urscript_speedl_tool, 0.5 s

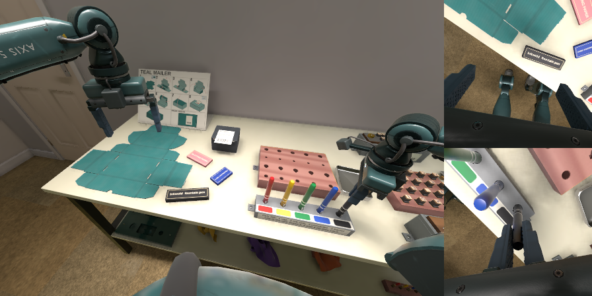R 357 384 257, 0 100 0, 60 0 80, 13. L -226 232 357, 0 100 0, 98 0 19, 110. Base. Camera 513, 0 64 77, 100 0 0

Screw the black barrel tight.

speedl(in_tool([0.001, -0.001, 0.000, 0.00, 0.00, -0.10]), a=5) # right
rq_move(189) # right
speedl(in_tool([0.000, 0.000, 0.000, 0.00, 0.00, 0.00]), a=5) # left
rq_move(0) # left
set_base([0.000, 0.000, 0.000])
